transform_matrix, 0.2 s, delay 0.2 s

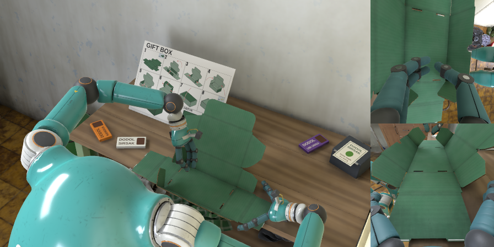R 469 -268 777, 1 93 -38, 100 1 5, 126, tips 0 -102 126, 12 103 129, -12 102 129. L 465 -26 845, -19 -38 -91, -98 0 20, 7, tips 0 13 145, 12 -12 146, -12 -12 147. Base. Camera -532 -623 2032, 65 40 -65, 52 -85 0
right matrix: -0.049 0.999 0.008 0.469 0.376 0.011 0.927 -0.268 0.926 0.048 -0.376 0.777; gripper: 0.126; thumb: 0.000 -0.102 0.126; index: 0.012 0.103 0.129; middle: -0.012 0.102 0.129
left matrix: 0.079 -0.979 -0.187 0.465 -0.925 -0.002 -0.380 -0.026 0.372 0.203 -0.906 0.845; gripper: 0.007; thumb: 0.000 0.013 0.145; index: 0.012 -0.012 0.146; middle: -0.012 -0.012 0.147
base: 0.000 0.000 0.000

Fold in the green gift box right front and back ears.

right matrix: -0.049 0.999 0.008 0.469 0.375 0.011 0.927 -0.258 0.926 0.049 -0.376 0.775; index: 0.012 0.102 0.129
left matrix: 0.079 -0.980 -0.184 0.467 -0.924 -0.003 -0.381 -0.024 0.373 0.200 -0.906 0.798; gripper: 0.008; thumb: 0.000 0.013 0.146; index: 0.012 -0.012 0.147
